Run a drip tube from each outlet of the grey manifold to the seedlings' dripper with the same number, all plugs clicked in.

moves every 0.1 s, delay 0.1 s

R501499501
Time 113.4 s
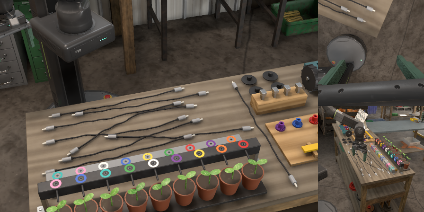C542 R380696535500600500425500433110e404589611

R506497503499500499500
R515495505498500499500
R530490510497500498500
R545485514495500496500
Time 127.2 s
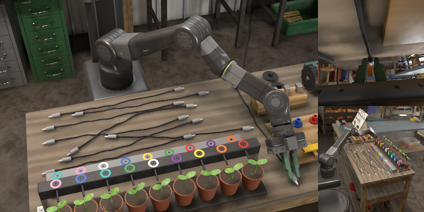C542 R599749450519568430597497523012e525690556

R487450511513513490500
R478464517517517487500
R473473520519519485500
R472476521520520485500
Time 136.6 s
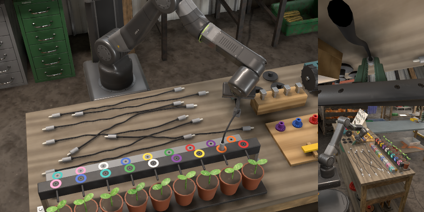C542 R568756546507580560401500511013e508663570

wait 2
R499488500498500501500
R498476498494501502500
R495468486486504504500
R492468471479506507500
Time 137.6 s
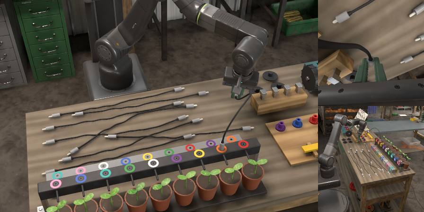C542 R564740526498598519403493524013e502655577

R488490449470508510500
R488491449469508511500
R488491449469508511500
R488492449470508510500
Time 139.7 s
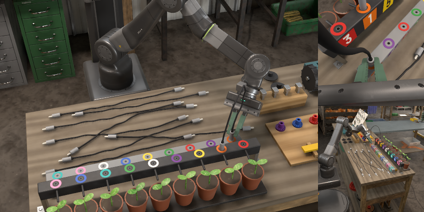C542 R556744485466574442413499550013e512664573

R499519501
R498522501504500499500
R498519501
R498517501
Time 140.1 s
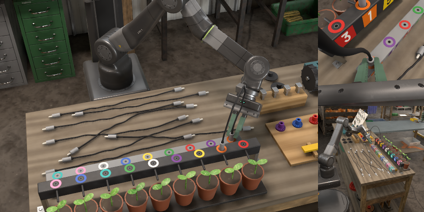C542 R556745485466573441413500550013e513665573

R498508501503501500500
R498500501502501500500
R498498501502500500500
hold
hold
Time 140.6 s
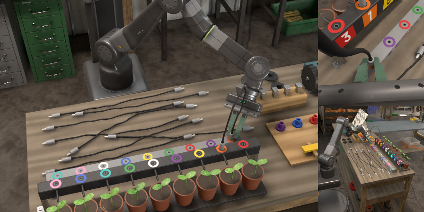C542 R556745485466574443413499550012e512664573

hold
R499497501500500500518
hold
hold
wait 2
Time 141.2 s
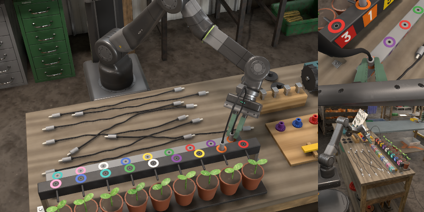C542 R556745485466574443413499550030e512664573

R499500501
R499499502
R503493508501501498500
R508487515502503496500
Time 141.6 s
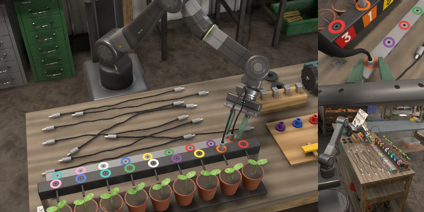C542 R556745485466574443413499550030e512664573

R512483523506506489500
R513484527510510482500
R511490524512512478500
R509498519513513477500
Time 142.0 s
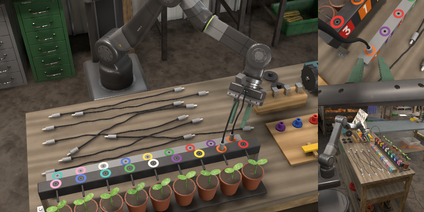C542 R561738496476586455420509560030e508659578

R507501517514513476500
R507501518514513476500
R507501518514513476500
R507501516514513476500
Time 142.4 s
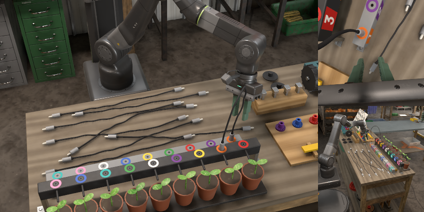C542 R565739503501597477439519577030e500654579

R507501513514513476500
R507501511514514476500
R507501507513513476500
R507501504513513476500
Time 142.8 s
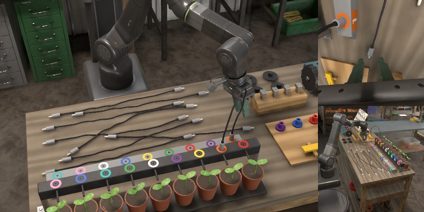C542 R568740508529595492460519590030e494651578

R507502500514513476500
R507503497514513477500
R507508494512512478500
R506514492510510481500
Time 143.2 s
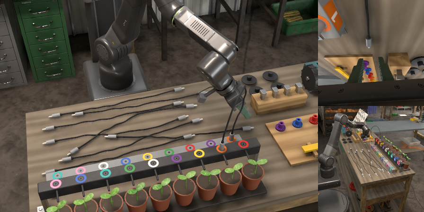C542 R571741508559581501485510598030e488650575

R503517494507507487500
R500515498504504493500
R499509501
hold
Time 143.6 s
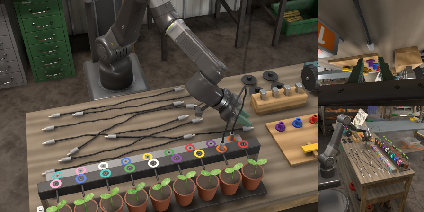C542 R573749505574567502497500600030e488653568

R500499501
hold
hold
hold
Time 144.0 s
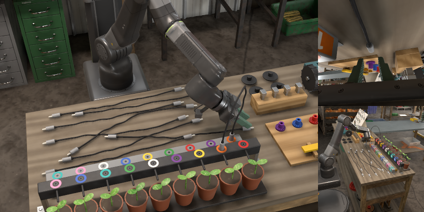C542 R573749505574567502497500600030e488653568

R499504501
R498510501
R498514501
R499515501
R499511502
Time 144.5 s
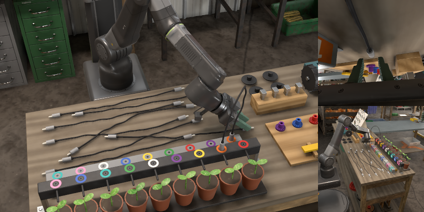C542 R573753506574567502497500600030e490655566

R499506501
R499502501
hold
hold
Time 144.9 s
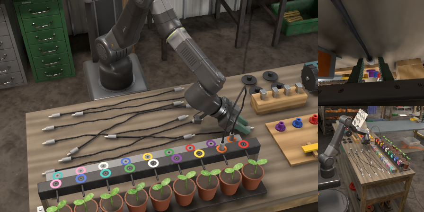C542 R573756506574567502497500600030e490655565

R499499500500500500470
hold
hold
hold
hold
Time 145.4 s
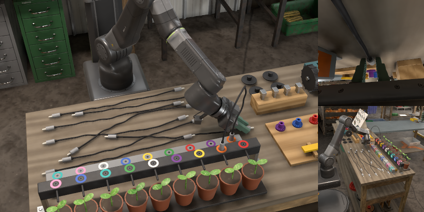C542 R573756506574567502497500600013e490655565

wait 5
R499500501
hold
hold
R499490501499499502500
R499477500498497504500
R499460497494494510500
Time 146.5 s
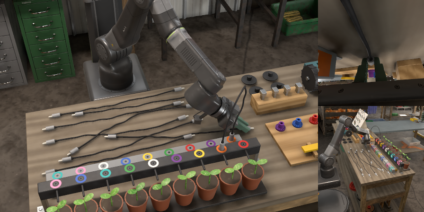C542 R573754506573568502496501600013e490654567

R498450493491491516500
R498448490488488520500
R497452486486487523500
R497455484486487524500
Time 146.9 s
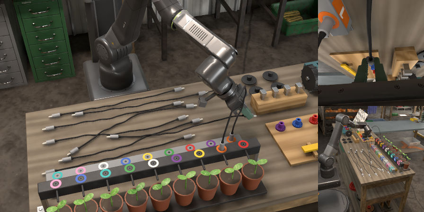C542 R572734502554584501479512597013e490651573

R496457483486487524500
R496461483486487524500
R496466482485487524500
R496476479486487524500
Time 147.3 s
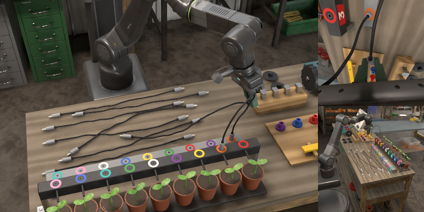C542 R571718495526596491458520589013e497655573

R495486476486486524500
R491500470486486524500
R488511466486486524500
R484515463486487525500
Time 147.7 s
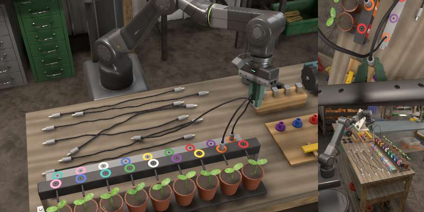C542 R568712483492595469432518571013e511667567

R482513464486487524500
R483515469487488521500
R486518477489489518500
R492518488492493513500
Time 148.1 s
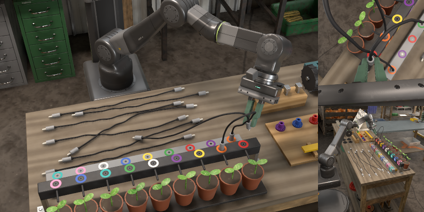C542 R563718469472582451418506557013e515672564

R497514496496496506500
R499507500498498502500
R498502501
hold
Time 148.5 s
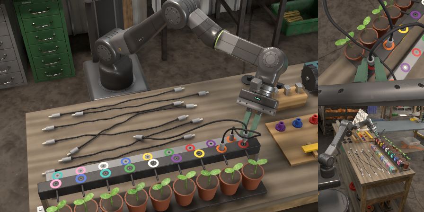C542 R561724466467574442413500550013e516673564

hold
hold
R498501500
R497503500500500501500
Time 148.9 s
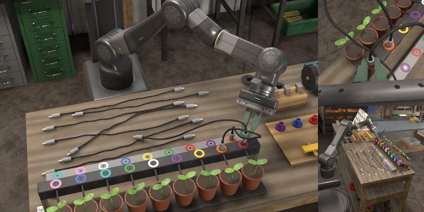C542 R561725466467574442413500550013e515673564

R497504501
R498505501
R499506501
R499509500501500500500
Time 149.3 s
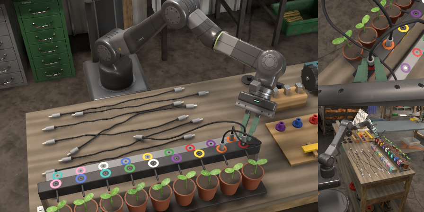C542 R561727466466574442413500550013e516673564

R499513501
R499518500502501499500
R499520500503501499500
R499523500504500499500
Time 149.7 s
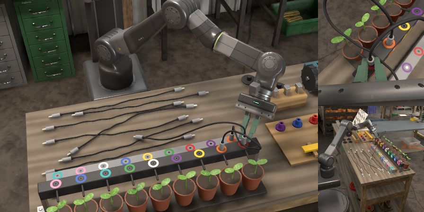C542 R561728466466573441414501551013e516674563

R499523500
R498521500
R498510500504500500500
R498500500503500501500
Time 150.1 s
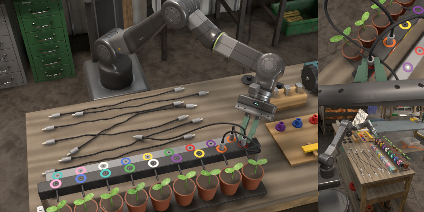C542 R561729466466573441413501550013e516673563

R498498501
R498497501
hold
hold
R498497501499500500517
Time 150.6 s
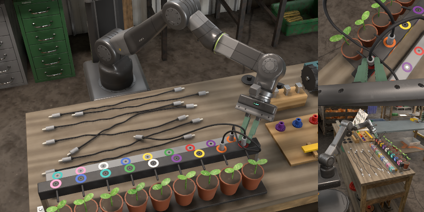C542 R561729466466574443413499550013e516674563

hold
R499497501500501500500
hold
hold
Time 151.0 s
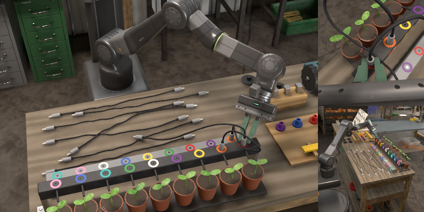C542 R561729466466574443414499551029e516674563

hold
R501497504500499500500
R505490511502497500500
R510480524506494501500
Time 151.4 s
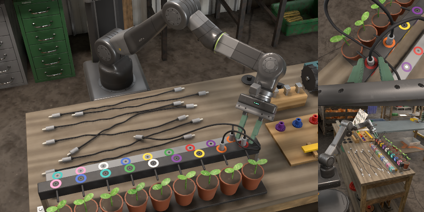C542 R561728467466574443413499550030e516673564

R513472538511489503500
R507473546515484504500
R493480545518480505500
R478490539520479505500
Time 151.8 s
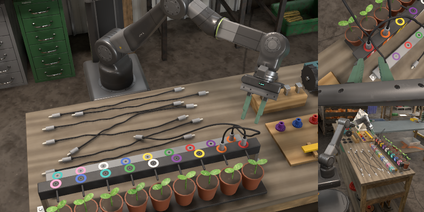C542 R565719481471581449407489535030e514666571

R466499533521479505500
R455506527521479505500
R447511523521479506500
R441514518520479506500
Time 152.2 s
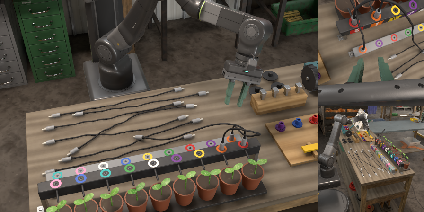C542 R552718495478592467403476499030e499654578

R439517513520479505500
R438518509520479505500
R438519506520480506500
R438519502520480506500
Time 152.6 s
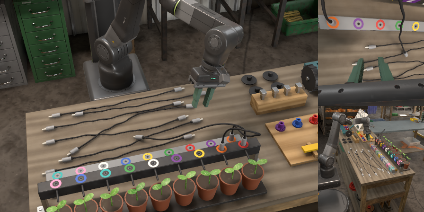C542 R523726501477597490413475457030e484646578

R438520498520479506500
R438520495520479506500
R439520492519479505500
R445521491518481505500
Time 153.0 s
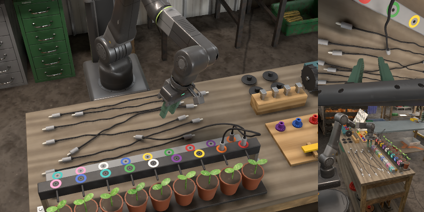C542 R497735499468594510433486427030e478648570

R455525492516483505500
R471526494511487504500
R487522497506492502500
R496513500503496501500
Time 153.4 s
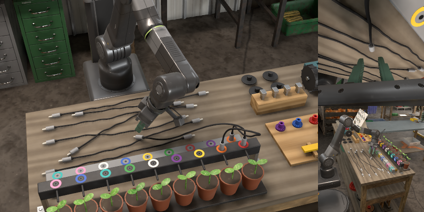C542 R480746495460589521452499412030e479653561

R499505501501499501500
hold
hold
hold
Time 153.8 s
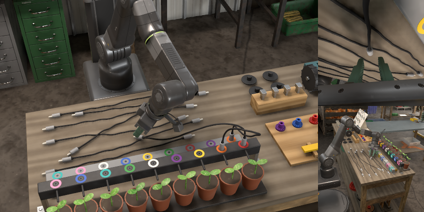C542 R480748495458588522453500411030e479654560

hold
R500505501499500499500
R500511501
R499514502499501499500
R499514502499501498500
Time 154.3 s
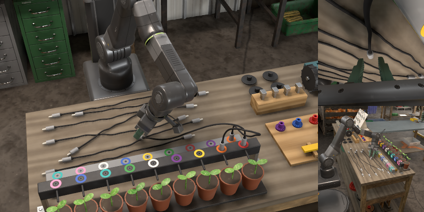C542 R480751495459589522453500412030e479654560

R499510501
R500506501499500499500
R500503501
hold
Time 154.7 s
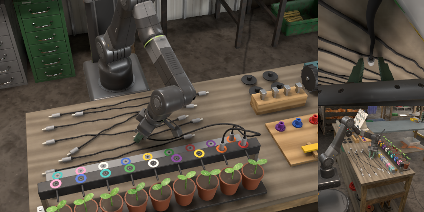C542 R480756496461590521453500412030e480654559

hold
R500499500500500500470
hold
hold
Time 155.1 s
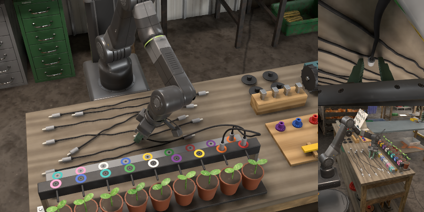C542 R480756496461590521453500412030e480655559

R499499501
hold
hold
hold
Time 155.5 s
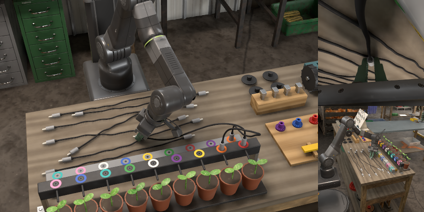C542 R480756496461590521453500412012e480655559

hold
hold
R500490501499500499500
R501479500498500497500
R508470496494500490500
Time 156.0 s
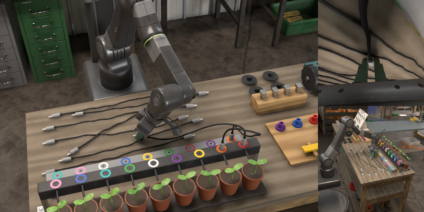C542 R480751496463591519453500412012e478653561

R518467491491501484500
R527473487489501480500
R534483484487501477500
R537489483486500476500
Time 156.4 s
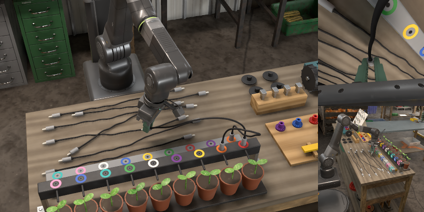C542 R491741490490599505452500413012e473647569

R537489483486500476500
R536489483486501475500
R536489483486501475500
R536490483486501476500
